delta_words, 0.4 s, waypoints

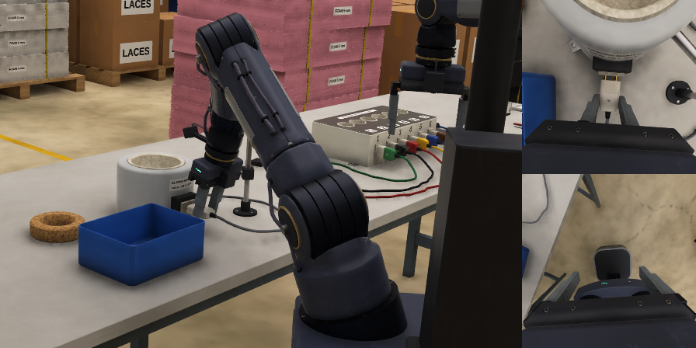R 324 352 1546, 0 100 0, 100 0 -6, 110. L -78 600 1744, -19 97 16, 64 0 77, 34. Camera 650, 2 28 96, 100 -7 0

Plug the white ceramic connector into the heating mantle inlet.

R right 1 L left 13 up 1 away 11 tipaway 0 close 9
